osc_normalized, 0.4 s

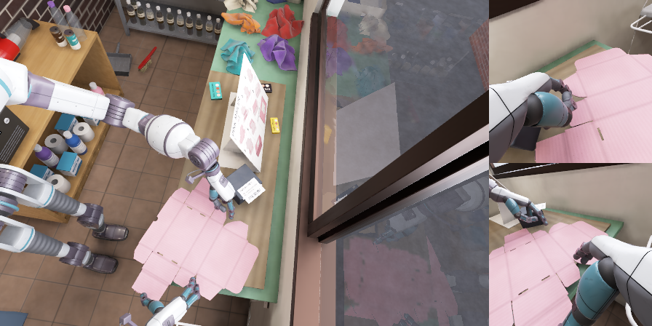R 586 -181 880, -32 53 -78, 91 41 -10, 119, tips 22 -24 146, 30 140 147, 6 141 148. L 685 145 874, -20 -23 -95, -96 26 13, 0, tips 44 -96 117, 40 -136 150, 7 -50 80. Base. Camera 734 -185 1949, 3 44 -90, 98 14 11

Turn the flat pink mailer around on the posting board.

[-0.032, -0.002, -0.099, 0.000, 0.000, 0.000, -1.00, 0.000, 0.000, 0.000, 0.000, 0.000, 0.000, 0.000, 0.000, 0.000, -0.018, 0.012, -0.110, 0.000, 0.000, 0.000, 1.00, 0.000, 0.000, 0.000, 0.000, 0.000, 0.000, 0.000, 0.000, 0.000, 0.000, 0.000, 0.000]
